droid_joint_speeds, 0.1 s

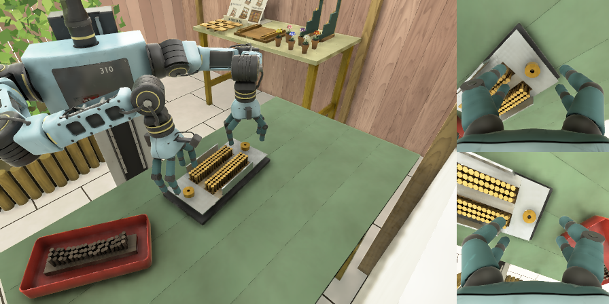R joints 84 -9 -74 75 75 -97 121, 429 149 117, 11 11 -99, 76 -65 1, 81, tips 18 -49 131, 19 48 131, -19 49 131, -19 -49 131. L joints -42 73 54 134 87 -107 -71, 311 385 90, 1 1 -100, 20 98 1, 81, tips 19 49 131, 19 -48 131, -19 -49 131, -19 48 131. Torso joints 642. Base. Camera 916 107 582, -72 26 -64, 36 93 -3

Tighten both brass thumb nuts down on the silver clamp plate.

[-0.13, 0.64, 0.02, 1.10, -0.39, 0.37, 0.00, 0.27, 0.000, 0.000, 0.000, 0.000, 0.000, 0.000, 0.000, 0.000, 0.000, 0.000, 0.000, 0.000, 0.13, -0.08, 0.29, 0.10, -0.07, -0.22, 1.10, 0.27, 0.000, 0.000, 0.000, 0.000, 0.000, 0.000, 0.000, 0.019, 0.001, 0.000, 0.000, 0.000, -0.002, 0.000, 0.000, 0.00]
